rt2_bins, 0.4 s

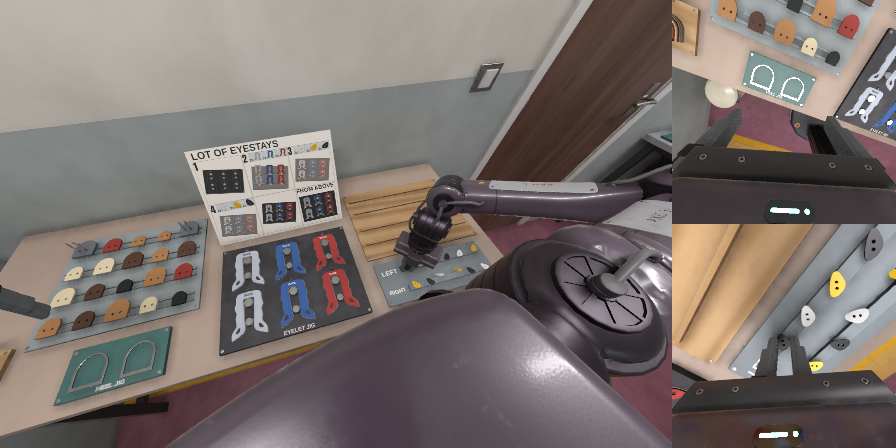R 265 -385 20, 0 0 -100, -88 -47 0, 16. L 445 361 274, 0 0 -100, 0 -100 0, 110. Base. Head -31 53. Camera 117 -39 633, 51 -32 -80, -52 -85 0

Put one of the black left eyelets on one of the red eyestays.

0 129 130 138 127 127 128 237 128 128 128 128 128 128 0 128 128 128 128 128
